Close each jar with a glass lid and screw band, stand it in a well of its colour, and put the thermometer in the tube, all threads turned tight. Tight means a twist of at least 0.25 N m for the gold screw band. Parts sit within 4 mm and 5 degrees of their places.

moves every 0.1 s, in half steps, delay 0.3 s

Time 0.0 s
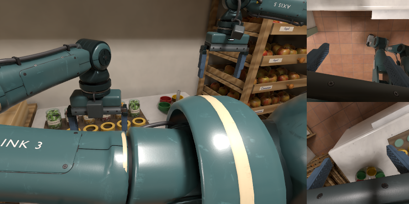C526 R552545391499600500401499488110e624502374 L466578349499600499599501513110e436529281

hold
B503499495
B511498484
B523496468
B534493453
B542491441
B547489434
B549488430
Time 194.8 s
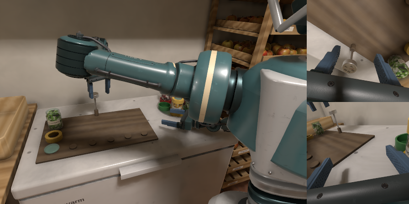C526 R520614443410510541542500591108e635584391 L439589437491599509431501427069e455527359

L399502473501466503500
L399504473502468505500
L404508472502468505500
L414520474501470504500
L428532481501476504500
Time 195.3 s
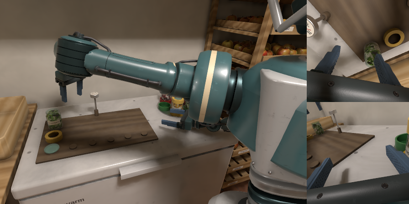C526 R520614443410510541542500591108e634584391 L412589428486599507457500410069e455527359

L455538488501484504500
L480534495501494504500
L496520501
L500506500
hold
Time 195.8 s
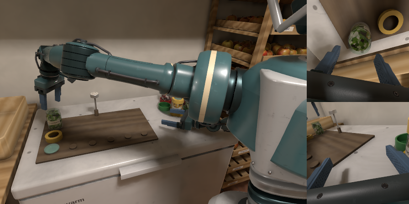C526 R520614443410510541542500591108e634584391 L394596422481598504477500403069e455531365

hold
L501516498
L504532495
L503540497
L501540498
L500536500
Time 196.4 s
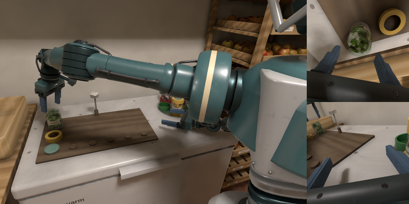C526 R520614443410510541542500591108e634584391 L394599422480598505477500403069e455532365

L500528500
L500520500
L500512500
L500506500
hold
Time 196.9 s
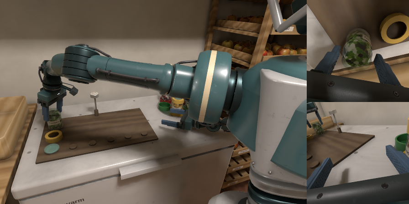C526 R520614443410510541542500591108e634584391 L394609422480598504477500403069e454534367

hold
L500500500500498500460
L500500500500498500460
L500500500500500500460
L501500498500500500460
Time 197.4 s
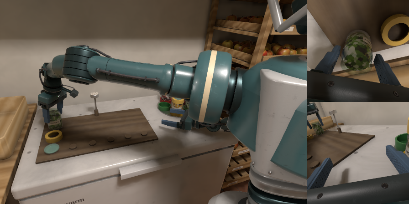C526 R520614443410510541542500591108e634584391 L394610422480598505477500403069e454535367

L501498498500500500490
L504482499500498500490
L513464500500494500490
L535452502500484500500
L559452506500474500500
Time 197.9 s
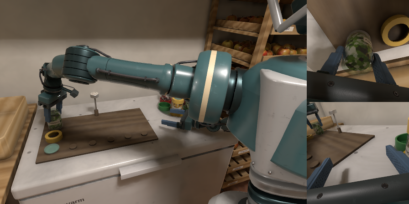C526 R520614443410510541542500591108e634584391 L394610422480598504478500403057e454534367

L576464508500466500500e504474470
L582478508500462500500
L582488508501462498500
L582492508501462498500
L584494509500462500500
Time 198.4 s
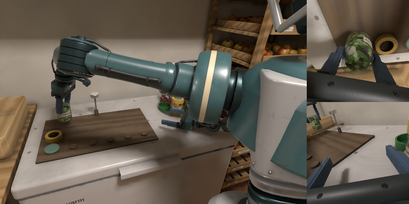C526 R520614443410510541542500591108e634584391 L408600423479598500499500400057e455528361

L584494509500462500500
L582494508501462498500
L582494508501462498500
L584494509501460498500
L584492509500460500500
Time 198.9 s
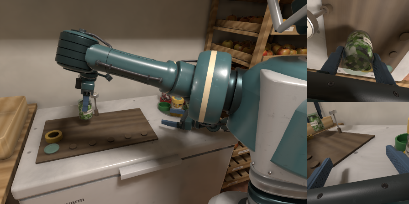C526 R520614443410510541542500591108e635584391 L430598426480598493533500406057e456524359

L584492509500462500500
L582492508500462500500
L582494508501462498500
L584494509501460498500
L584494509499462497500
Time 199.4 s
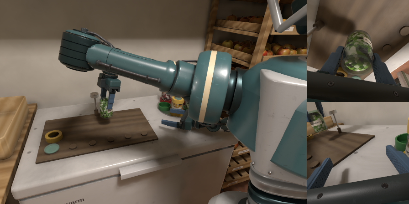C526 R520614443410510541542500591108e635584391 L452596429483598487564501423057e456524363

L582492508498462499500
L582492508500462500500
L583492511500462500500
L581494510500460500500
L582494508501460498500
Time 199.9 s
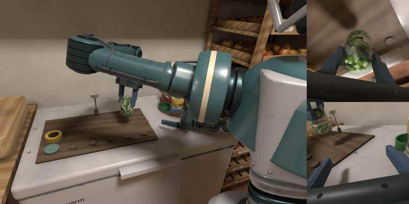C526 R520614443410510542542500591108e635584391 L475595431489598482587500451057e456528371

L582492508501462498500
L584492509500462500500
L584494509500462500500
L584498509501462498500
L583504511501460498500
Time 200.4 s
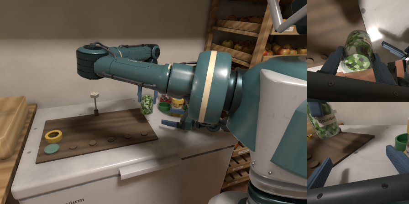C526 R520614443410510542542500591108e635584391 L497593434496598480599500484057e457536382

L580514509498462499500
L574534507498466499500
L559550506501472498500
L535550504501484498500e511514517
L515538501500494500500
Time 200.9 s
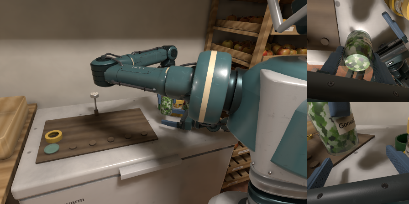C526 R520614443410510542542500591108e635584391 L519596437504598479598500519057e462547396

L504518501
hold
hold
hold
hold
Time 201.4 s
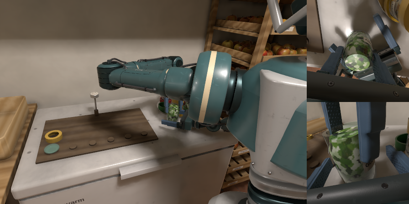C526 R520614443410510541542500591108e635585391 L526606438506598480596500529057e465552401

L501512498
L501526498
L501530498
L500526500
L500518500
L500512500
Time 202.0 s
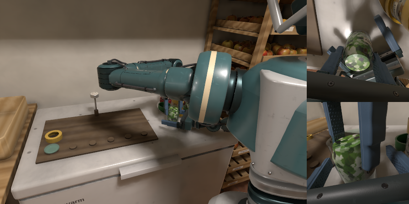C526 R520614443410510541542500591108e635585391 L526609438506598480596500529057e465553401

hold
L500502500500498500512
hold
hold
hold
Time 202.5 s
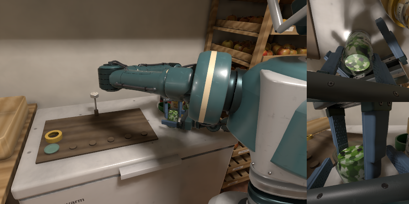C526 R520614443410510541542500591108e635585391 L526613438506598480596500529058e466554401

L500496500
L500480500
L500460500
L496440499502500501500
L491430497504500501494
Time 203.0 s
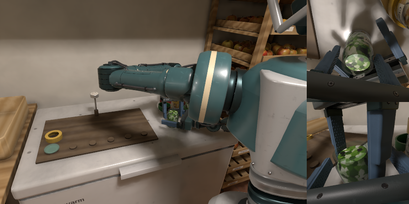C526 R520614443410510541542500591108e635585391 L526613438506598480595500530069e465554401

L471444485504498501500
L445470474504494501500
L420496463504492501500
L407510458504490501500
L401516456504490501500
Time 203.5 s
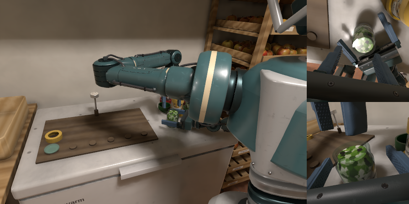C526 R520614443410510541542500591108e635585391 L521598436505598483595500531063e463549398

L401516456504490501500
L399518456504490501500e499438406
L401518456504490501500
L399516456504488501500
L399516456503488503500
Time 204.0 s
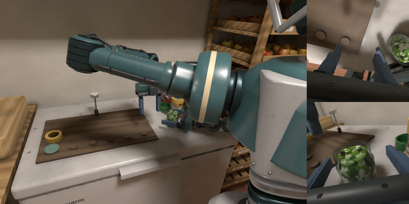C526 R520614443410510541542500591108e635584391 L496601424506599487592500540063e456528372

L401516456503490503500
L399516456503490503500
L399516456503490503500e510494455
L399516456503490503500e508502460
L400518458503490503500
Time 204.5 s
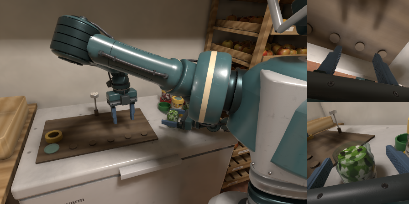C526 R520614443410510541542500591108e635584391 L469606411505599491587499548063e459517352

L398518457503488503500
L399516456503488503500
L399516456503490503500
L401516456503490503500
L398516457503490503500
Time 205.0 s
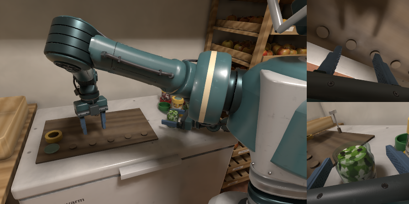C526 R520614443410510541542500591108e635585391 L442610399504600495582499557063e461517342

L402516459503490503500
L412514462502490505500
L436510471502492505500
L458506481503496503500
L480504491501498503500
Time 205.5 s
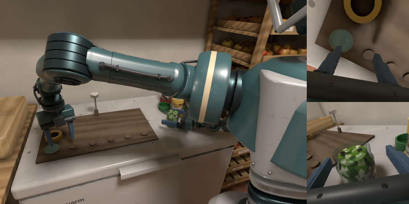C526 R520614443410510541542500591108e635585391 L416614387502600499576499565063e460523339

hold
L499500502
hold
hold
L506506502
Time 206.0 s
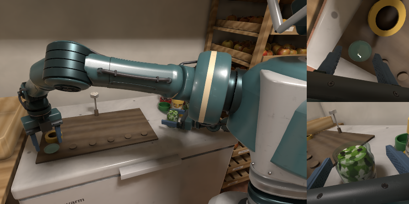C526 R520614443410510541542500591108e635585391 L408616383500600500574500567063e459527340

L510512501
L506516500
L502516501
L500512500
L500508500
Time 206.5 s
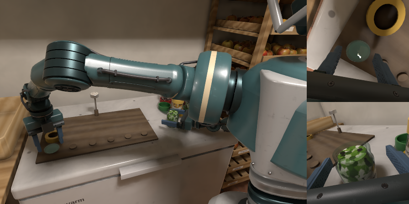C526 R520614443410510541542500591108e635585391 L409617383500600500574500567063e459527340

hold
hold
L500500500500500500460
L500500500500500500460
L500500500500500500460
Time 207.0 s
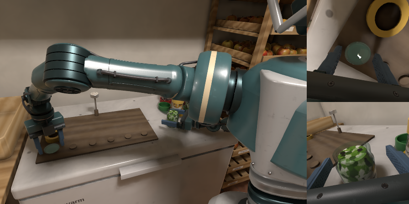C526 R520614443410510541542500591108e635585391 L409620383500600500574500567063e458528340

L500500500500500500460
L500500500500500500490
L500500500500500500490
L500498500500500500490
L502482501
L508462503
L529446513500498500500
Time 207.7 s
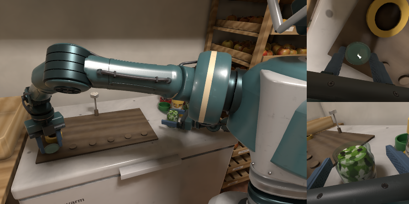C526 R520614443410510541542500591108e635585391 L409620383500600500574500567049e458528340

L555438524500496500500
L577450534500494500500
L592466539501492498500
L599482544501490498500
L601490544501490498500
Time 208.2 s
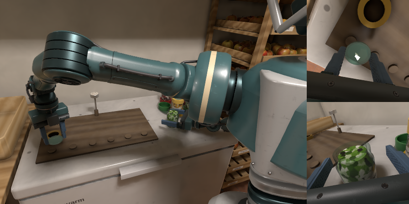C526 R520614443410510541542500591108e635585391 L415609386499600500573500568049e461521337

L601494544501492498500
L598496546501492498500e500486517
L600496546501492498500
L601494544500492500500
L601494544500490500500
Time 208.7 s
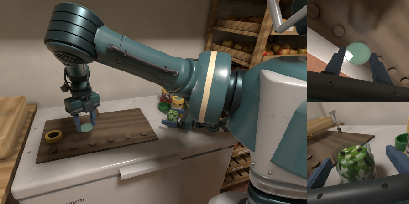C526 R520614443410510542542500591108e635585391 L441604398500600500568500574049e465511338

L601494544501490498500
L599494544501492498500
L599494544501492498500
L599494544501490498500
L599494544500490500500
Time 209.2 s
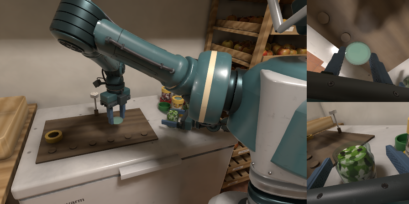C526 R520614443410510542542500591108e635585391 L468602411499600500561500579049e463509347

L598494546500492500500e479552575
L598496546501492498500
L596494545501490498500
L599494544500490500500
L595494544500492500500
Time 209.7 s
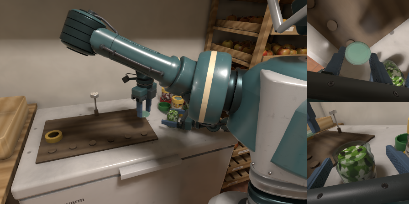C526 R520614443410510542542500591108e635585391 L495601424499600500555500583049e459516365

L587494542501492498500
L566496530501494498500
L542498519502496501500
L520498509
hold
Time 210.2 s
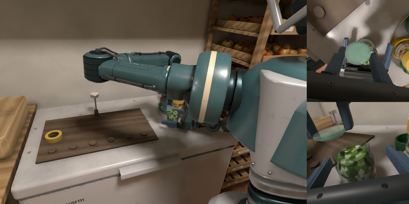C526 R520614443410510542542500591108e635585391 L520599436500600500549500587049e460544391

hold
hold
hold
L501512498
L501522498498500499500
L501522498
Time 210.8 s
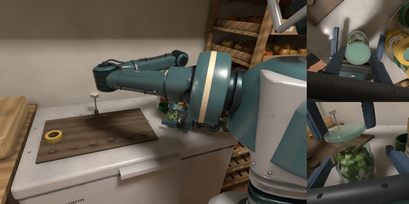C526 R520614443410510541542500591108e635585391 L525599438500600501547500588049e463552397

L500520500
L500516500
L502510501
hold
L500502500500500500514
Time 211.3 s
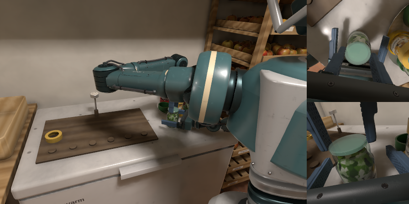C526 R520614443410510541542500591108e635585391 L525604438500600500547500588049e463553397

hold
hold
hold
L500496500
L496482499
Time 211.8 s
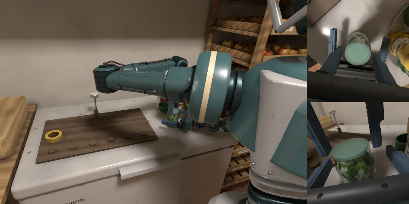C526 R520614443410510541542500591108e635585391 L525605438500600500547501588063e463554397

L488466498500498500510
L465458492
L438460482500496500500
L413478475500492500500
L402500471500492500500e482376400
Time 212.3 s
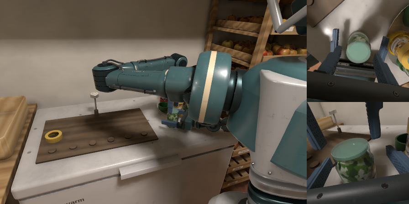C526 R520614443410510541542500591108e635585391 L524601438500600500546500589063e463552396

L397512472500492500500e496400405
L396516471500492500500
L396518471500492500500
L397520474500492500500
L395520473500490500500
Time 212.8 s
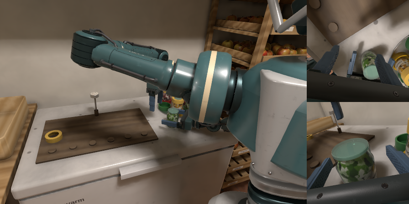C526 R520614443410510541542500591108e635584391 L502597431500600500541500591073e457524374

L396520471499490502500
L396518471499492502500
L396518471499492502500
L395518473500492500500e498508476
L397518474500492500500
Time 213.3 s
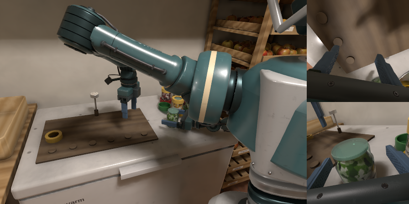C526 R520614443410510541542500591108e635584391 L474602423500600500533499594073e460512358

L396520471499492502500
L396520471499492502500
L395518473500492500500
L397518474500492500500
L396520471499492502500
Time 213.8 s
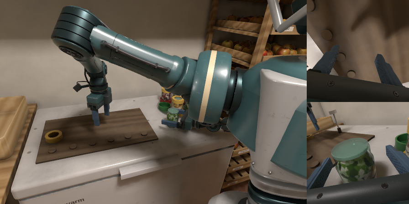C526 R520614443410510541542500591108e635584391 L446607415500600500526500597073e460513353

L397520472499492502500
L399518475499492502500
L408516478499492502500
L432510482499494502500
L455506488
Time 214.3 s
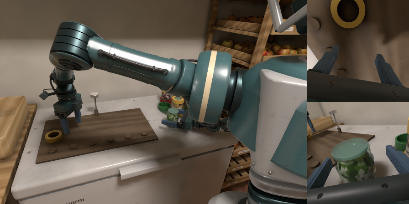C526 R520614443410510541542500591108e635584391 L418612407500600500519500598073e457521354

L479502494500498500500
hold
L498500499
hold
R500500500500500500468 L500502500
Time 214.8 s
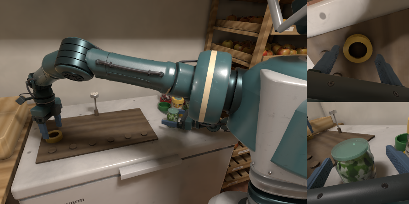C526 R520614443410510541542500591108e635584391 L402615402501600500514500599073e455529360

R500498494500498500500 L500514500
R501496490500494500500 L500524500
R501498492 L500526500499500502500
R499500497500498500461 L500524500
L500520500
R500500500 L500512500
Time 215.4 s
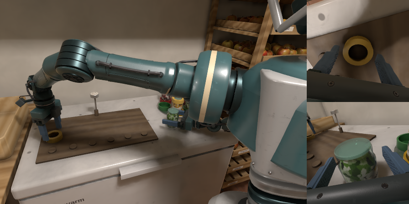C526 R520614442409510540540500592089e635583392 L402618402500600500514500599073e455530361

L500506500
hold
hold
R500500500500500500493 L500498500500500500460
L500500500500500500460
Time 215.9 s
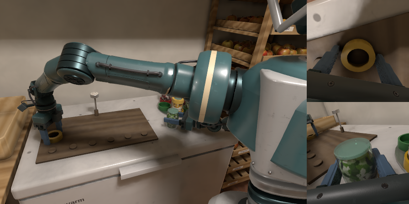C526 R520614441408510539539500592056e635582392 L402622402500600500514500599073e454532362

L501500498500500500460
L500500500500500500460
L500496500500500500490
L502482501500500500490
L508462501500498500490
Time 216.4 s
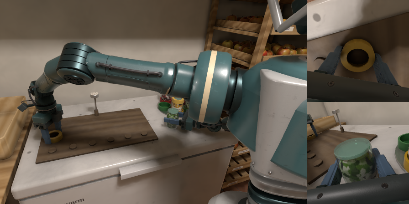C526 R520614441408510539539500592056e635582392 L402622402500600500514500599061e454532362

L530444506
L554434515500496500500
L577442521501492498500
L595460525501492498500
L605478527501492498500
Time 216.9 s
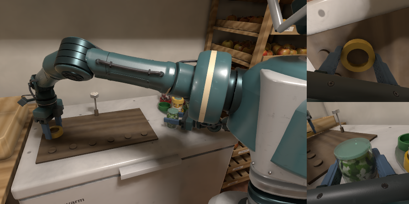C526 R520614441408510539539500592056e635582392 L405615403499600500513500599061e455527358

L607488528501490498500
L607492528499490497500
L606494529499490497500
L608494530500490500500
L607496528500490500500
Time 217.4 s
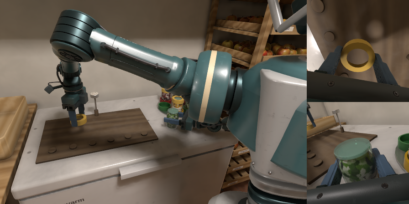C526 R520614441408510539539500592056e635582392 L429605410499600500505500600061e460514352

L607496528501490498500
L604494529501490498500
L606494529501490498500
L607494528501490498500
L607494528500490500500e492518542
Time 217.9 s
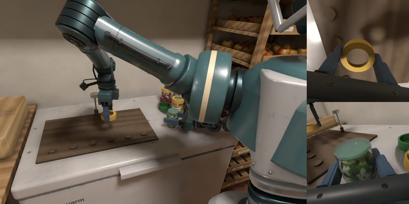C526 R520614441408510539539500592056e635582392 L458603418499600500497500600061e462508356

L604494529500490500500
L606494529501490498500
L604494529501490498500
L604494529501490498500
L604494529500490500500
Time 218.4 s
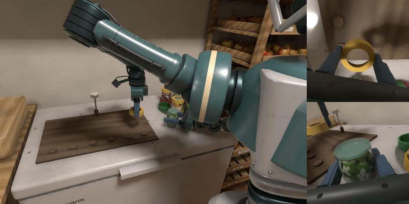C526 R520614441408510539539500592056e635582392 L486602427499600500488500599061e461511367

L599494527500490500500
L589494525501490498500
L567496520501492498500e530634566
L548498515500496500500
L527498508
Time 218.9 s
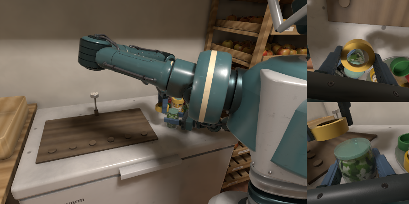C526 R520614441408510539539500592056e635582392 L514600435499600500479500598061e458534387

hold
hold
L500500500
hold
hold
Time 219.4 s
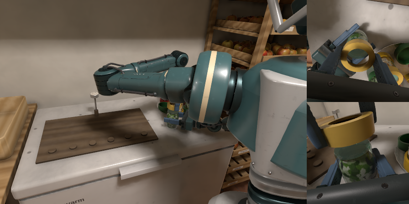C526 R520614441408510539539500592056e635583392 L526599438500600500476500597061e464556397

L499510497
L497522497
L497526497
L501524498
L503518499
L500512500
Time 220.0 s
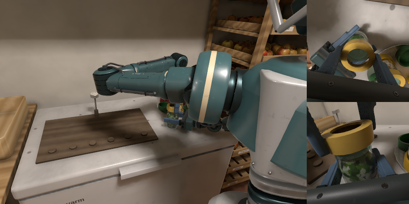C526 R520614441408510539539500592056e635583392 L525602438500600500476500597061e463555397

L500508500500512500500
L500506500500530500500
L500506500500560500500
L500506500500590500500
L500506500502606501500
